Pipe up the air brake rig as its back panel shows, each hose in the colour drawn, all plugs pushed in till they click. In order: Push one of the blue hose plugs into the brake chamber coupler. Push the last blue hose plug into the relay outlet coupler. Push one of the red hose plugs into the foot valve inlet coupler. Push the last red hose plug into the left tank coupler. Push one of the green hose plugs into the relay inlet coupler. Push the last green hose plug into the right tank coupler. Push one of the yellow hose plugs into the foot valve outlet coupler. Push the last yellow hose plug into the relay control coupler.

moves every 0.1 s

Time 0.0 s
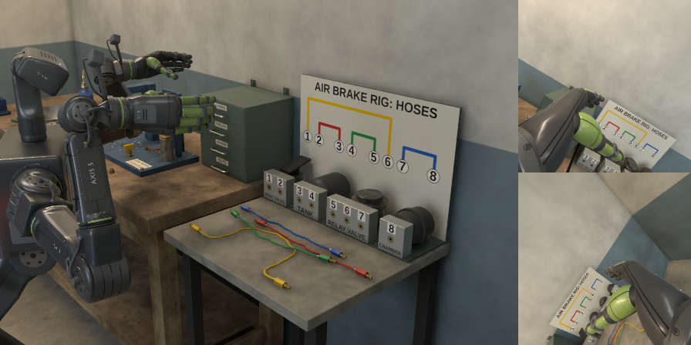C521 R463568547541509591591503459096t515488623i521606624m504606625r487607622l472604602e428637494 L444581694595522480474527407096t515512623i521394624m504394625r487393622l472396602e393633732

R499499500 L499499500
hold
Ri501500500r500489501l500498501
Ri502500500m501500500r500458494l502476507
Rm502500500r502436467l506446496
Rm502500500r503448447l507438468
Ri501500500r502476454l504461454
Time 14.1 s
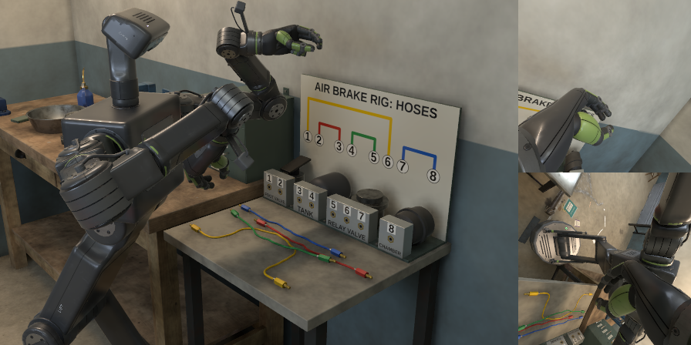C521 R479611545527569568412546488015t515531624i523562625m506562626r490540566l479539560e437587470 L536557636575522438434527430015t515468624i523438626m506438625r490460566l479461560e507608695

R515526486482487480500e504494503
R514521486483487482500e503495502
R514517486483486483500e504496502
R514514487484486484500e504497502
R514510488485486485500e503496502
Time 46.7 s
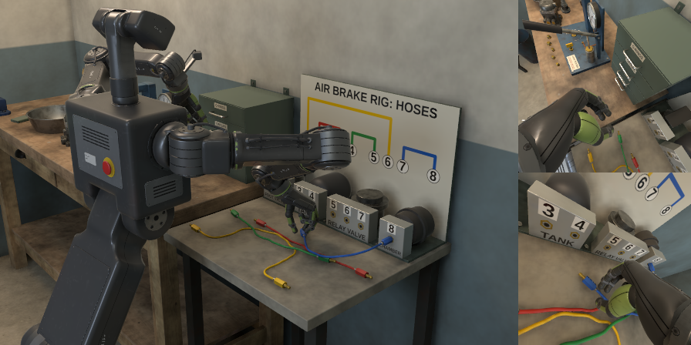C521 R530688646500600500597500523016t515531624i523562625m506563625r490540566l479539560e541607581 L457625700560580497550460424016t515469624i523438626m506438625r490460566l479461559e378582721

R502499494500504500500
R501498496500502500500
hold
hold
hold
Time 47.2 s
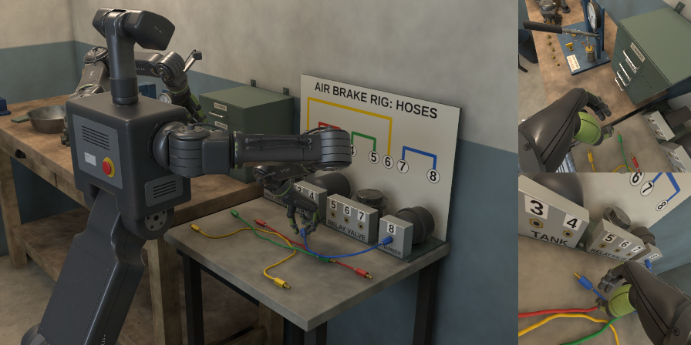C521 R531688644500600500598500518016t515531624i523562625m506563625r490540566l479539560e542607580 L457625700560580497550460424016t515469624i523438626m506438625r490460566l479461559e378582721

R501501499500506500500
R504504499500511500500
R504508500500511500500
R503511500500509499500
R502510499500505499500
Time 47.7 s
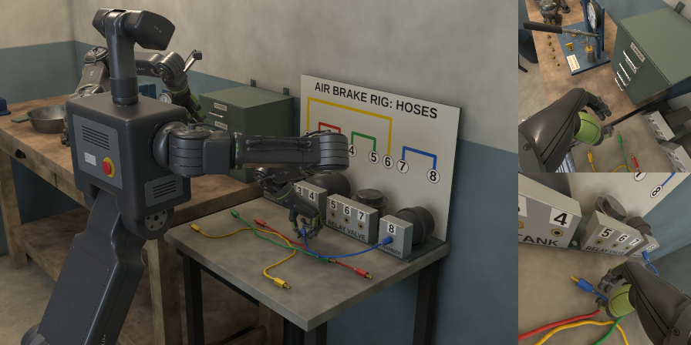C521 R533691644500600500600500503016t515531624i523562625m506563625r490540566l479539560e541610583 L457625700560580497550460424016t515469624i523438626m506438625r490460566l479461559e378582721

R500508499500502500500
hold
R499501499
R500499499
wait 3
Rt500504500i500496500m500496500
hold
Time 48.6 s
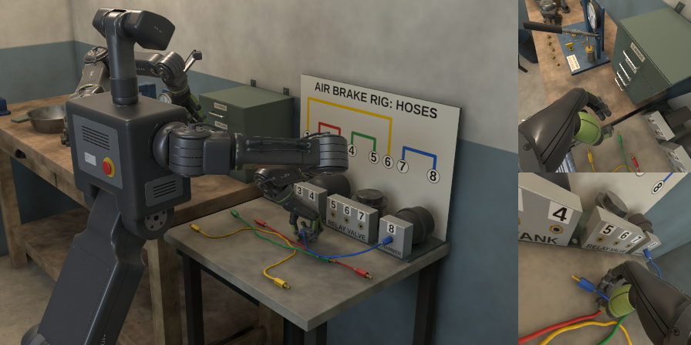C521 R533693644500600500600500501014t515532624i523561625m506562625r490540566l479539560e540611584 L457625700560580497550460424016t515469624i523438626m506438625r490460566l479461559e378582721

Rt500504500i500495500m500496500
Rt500504500i500495500m500496500
Rt500504500i500495500m500496500
Rt500504500i500495500m500496500
Rt500505500i500494500m500496500
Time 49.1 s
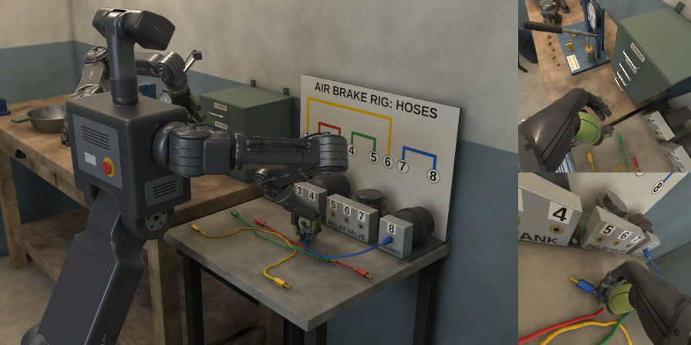C521 R533693644500600500600500501004t515536625i524555626m506556625r490540566l479539560e540611584 L457625700560580497550460424016t515469624i523438626m506438625r490460566l479461559e378582721

Rt500506500i500494499m500495500
Rt500508499i500493498m500495499
Rt500504498i499497499m500494499
Rt499504498m500493499
Rm500493499
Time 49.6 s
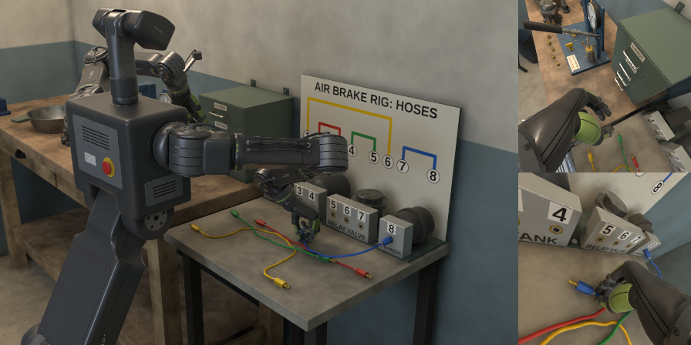C521 R533693644500600500600500501002t515534626i524552626m506552627r490540566l479539560e540611584 L457625700560580497550460424016t515469624i523438626m506438625r490460566l479461559e378582721

Rt500517495i498493497m500495496
Rt503535485i496485493m499487491r500500497l500500498
Rt506550472i493477488m497480485l500500497
Rt507552467i491475486m498476483r500500497
Ri490476487m500479485r500500497l501500497
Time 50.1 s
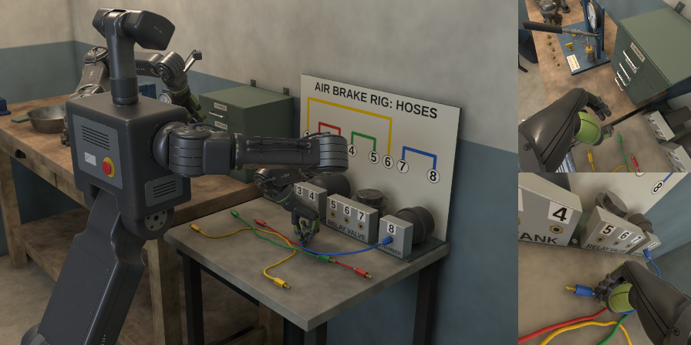C521 R533693644500600500600500502000t517538625i526552626m505550625r490540563l479539557e540611584 L457625700560580497550460424016t515469624i523438626m506438625r490460566l479461559e378582721

Ri490474486r500500497
Ri490473486m498479485l501501498
Rt506550468m498478485r500500497l500500498
Rl500500498
Rr500501497l500500498
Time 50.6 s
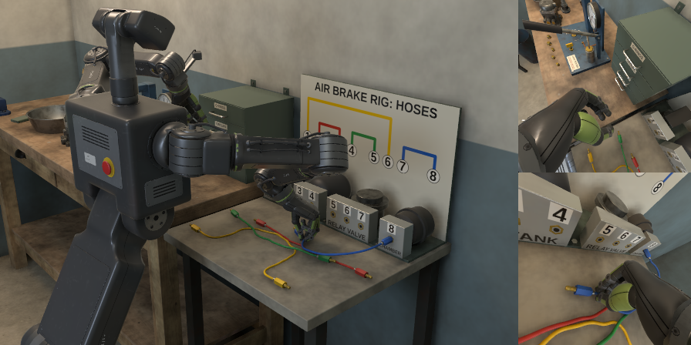C521 R533693644500600500600500502000t517539625i526553626m506550625r490540559l479539554e541611583 L457625700560580497550460424016t515469624i523438626m506438625r490460566l479461559e378582721

Ri490472486l500501498
R503495496500502501500t505550467
R508487492499505502500r499501499
R510484488499509503500m498477485r499501499l500501499e503487490
R509485486498513505500i490472485
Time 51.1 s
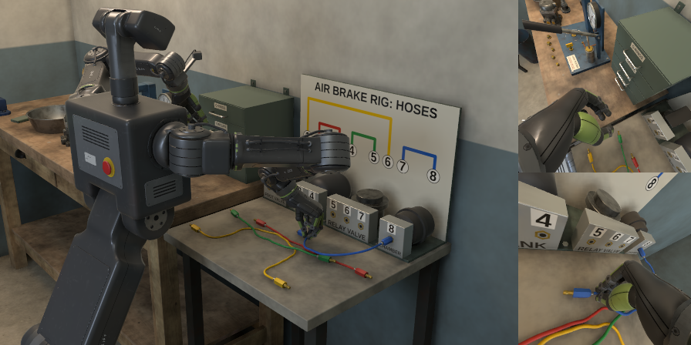C521 R536689641497600499600503494000t517539625i525553626m506550625r490541557l479541552e541608580 L457625700560580497550460424016t515469624i523438626m506438625r490460566l479461559e378582721

R508489486498515507500r500501499l500501499
R508492486498516507500r500501499
R508495486499516507500t506551467
R508496486499517507500
R508496487499517507500r500501500
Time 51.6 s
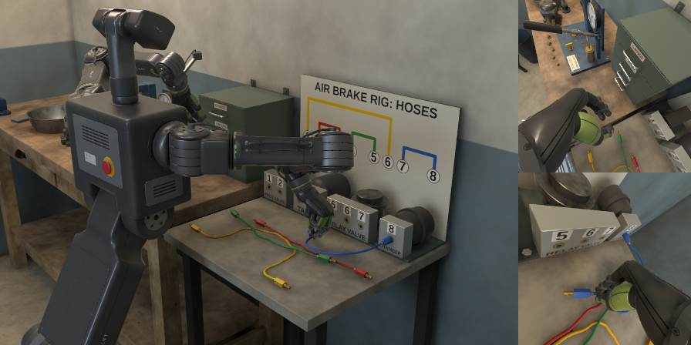C521 R539686634485599499594514468000t517539625i526553626m506550625r490542556l478542551e542606574 L457625700560580497550460424016t515469624i523438626m506438625r490460566l479461559e378582721

R508496487500516507500
R508496488501515507500
R508496488501516507500
R507496488501516507500
R507496489501516506500
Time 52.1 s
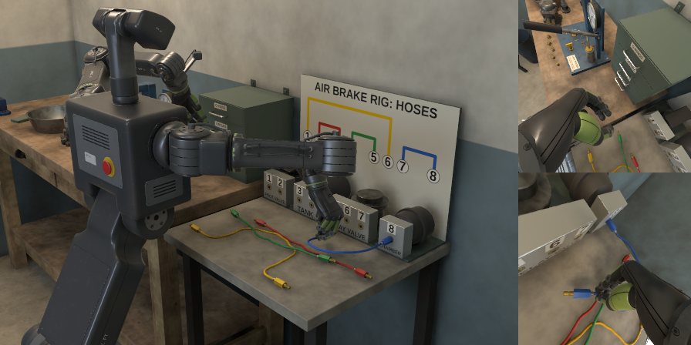C521 R544684628471595508575528440000t517539625i526553626m506550625r490543556l478542551e543607567 L457625700560580497550460424016t515469624i523438626m506438625r490460566l479461559e378582721

R507496490502516506500
R507496490502516506500
R508496490503516506500
R508496491503516506500
R508496491504516506500
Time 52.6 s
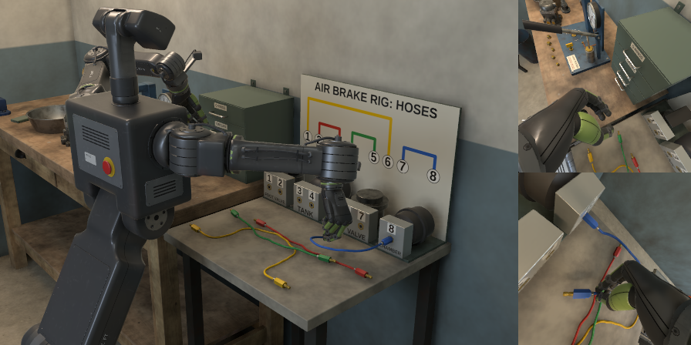C521 R548682623464591522549539422000t517539625i526553626m506550625r490543556l478542551e542607560 L457625700560580497550460424016t515469624i523438626m506438625r490460566l479461559e378582721

R508496492504516506500
R507497494504516506500
R508498496505516506500
R509499500504514504500
R508500504503511503500
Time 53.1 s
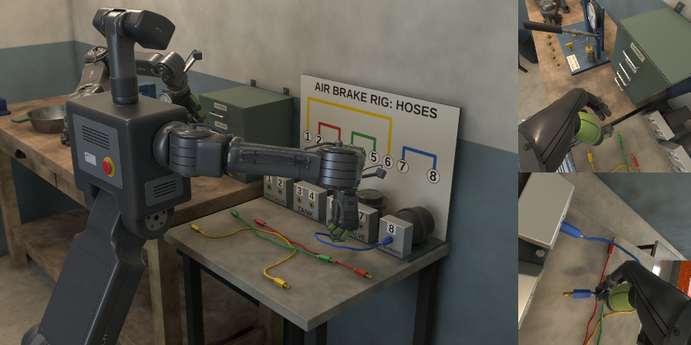C521 R553681621464584540521549415000t517539625i526553626m506550625r490543556l478542551e541608554 L457625700560580497550460423016t515469624i523438626m506438625r490460566l479461559e378582721

R506501508503508502500
R505502507502505501500
R503501505
R501499502500501500500
hold
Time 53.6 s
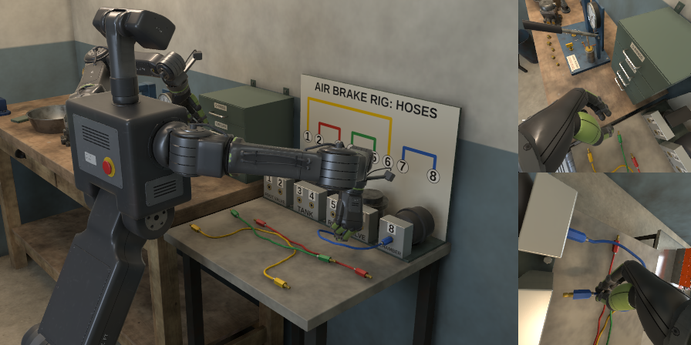C521 R556682624466582546512552415000t517539625i525553626m506550625r490543556l478542551e542609556 L457625700560580497550460424016t515469624i523438626m506438625r490460566l479461559e378582721

R499499500
hold
hold
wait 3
R498498500
hold
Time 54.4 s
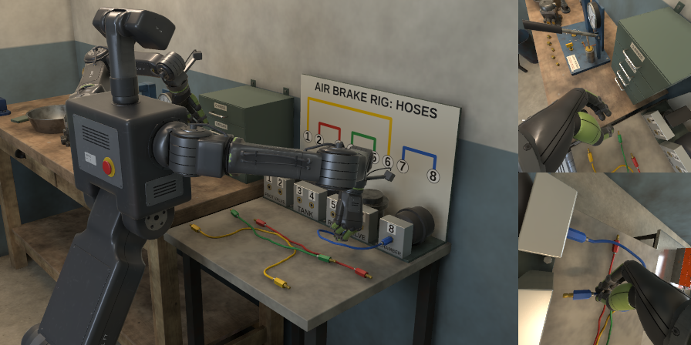C521 R556682625466582546512552415000t517539625i525552626m506550625r490543556l478542551e542609556 L457625700560580497550460424016t515469624i523438626m506438625r490460566l479461559e378582721

hold
R499499502503504497500
R500499503506507494500
R500499503506507493500
R499499502505507494500
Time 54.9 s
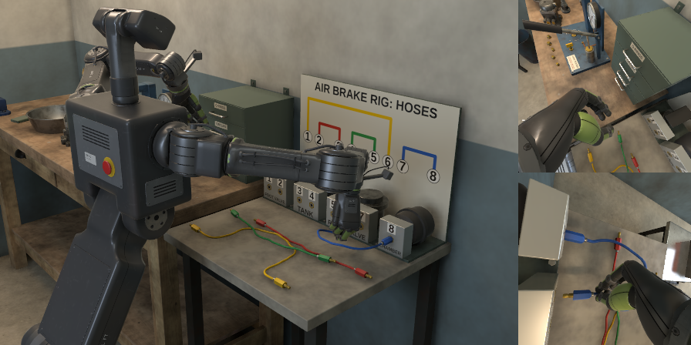C521 R557682626475581553509557418000t517539625i525552626m506550625r490543556l478542551e541609553 L457625700560580497550460424016t515469624i523438626m506438625r490460566l479461559e378582721

R499499502503505496500
R500499501502502498500
R499499501501501499500
hold
hold
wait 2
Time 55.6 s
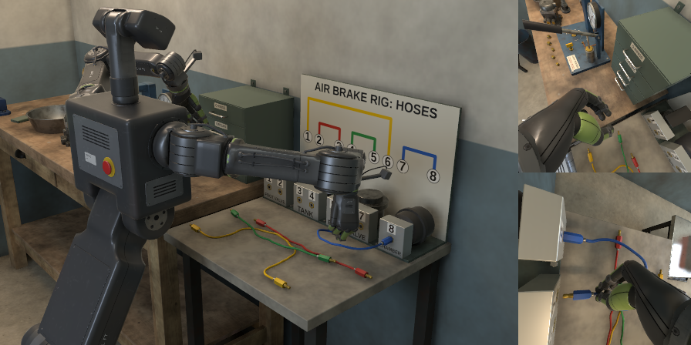C521 R557682627481580557507559420000t517539625i525552626m506550625r490543556l478542551e541609551 L457625700560580497550460424016t515469624i523438626m506438625r490460566l479461559e378582721

R500499500
R502499501500501500500
R502499502
R502499502
R503499502500501500500
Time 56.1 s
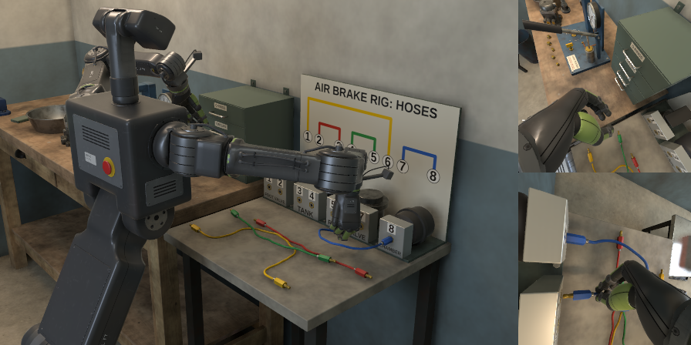C521 R559682628482580557506559419000t517539625i525552626m506550625r490543556l478542551e541609552 L457625700560580497550460424016t515469624i523438626m506438625r490460566l479461559e378582721

R503499503
R503499503
R503499503e502496508
R503499504e502496509
R504498504500500500500m498477484e501500507
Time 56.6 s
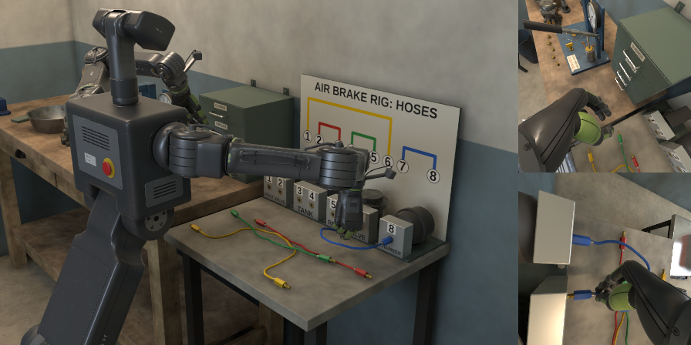C521 R560682630482580557506559419000t517539625i525553626m506550625r490543556l478542551e542609555 L457625700560580497550460423016t515469624i523438626m506438625r490460566l479461559e378582721

R505497504
R506498505
R506498505
R506498504
R507497505
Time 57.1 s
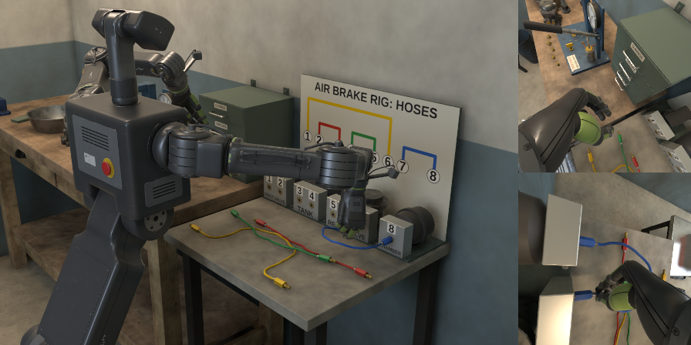C521 R562682630481580556505558419000t517539625i525553626m506550625r490543556l478542551e542609557 L457625700560580497550460423016t515469624i523438626m506438625r490460566l479461559e378582721

R507497506
R508497507
R510497508
R511497509
R512496510
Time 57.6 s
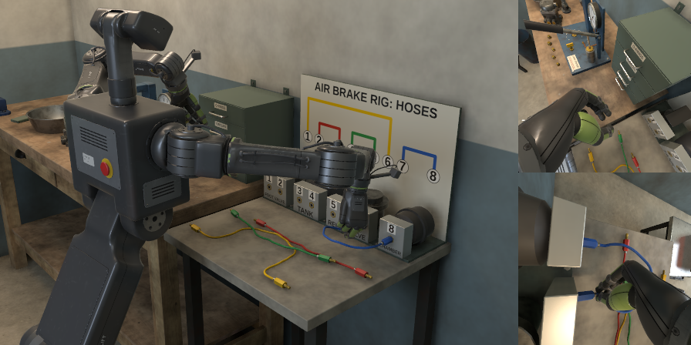C521 R564682631480581556506558419000t517539625i525553627m506550625r490543556l478542551e542609559 L457625699560580498550460423016t515469624i523438626m506438625r490460566l479461559e378582721

R513496511
R513497510
R514497510
R516497511
R516497512
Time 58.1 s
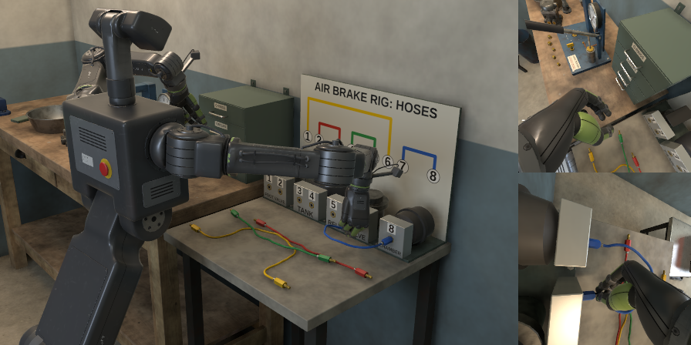C521 R565682632479581555505557418000t517540625i525553627m505550625r490543556l478542551e542610562 L456624699561580498550460423016t515469624i523438626m506438625r490460566l479461559e378582721

hold
R503502502500500500500
hold
R506501504
hold
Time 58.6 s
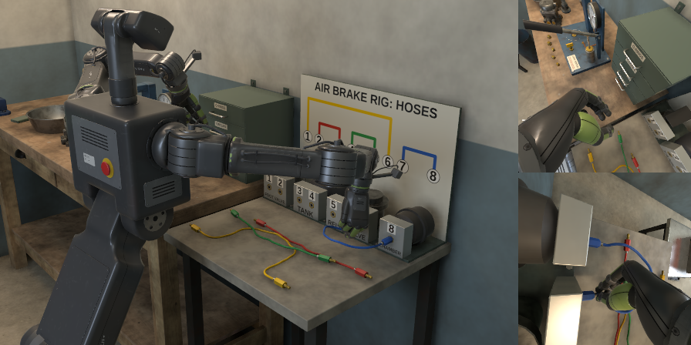C521 R564683632477581554505556417000t517540625i525553626m505550625r490543556l478542551e542610562 L457625700560580497550460424016t515469624i523438626m506438625r490460566l479461559e378582721

R506499504
hold
R506499504t506548469i491473486m498478485
R503499502t503534482i494483492m499488491r500499502l500499501
R500498500t499508495i498499497m501503497r500498507l501498505
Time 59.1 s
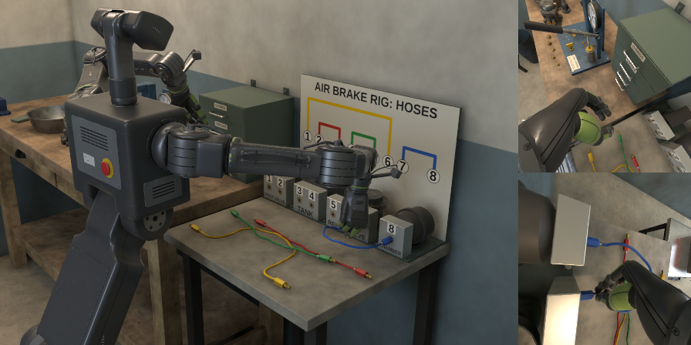C521 R563683631478581554506556418000t518540625i528552626m507551625r490543557l478541551e542610561 L457625700560580498550460423016t515469624i523438626m506438625r490460566l479461559e378582721

R500498499t498493499i498509499m500511500r500497508
R500498498t496491499i495514500m499512500l501499507
R500497495t497489500i496509499m499512502r500499504
R500492493t499494501i499503500m500506501
R501483487t500499500m500500501
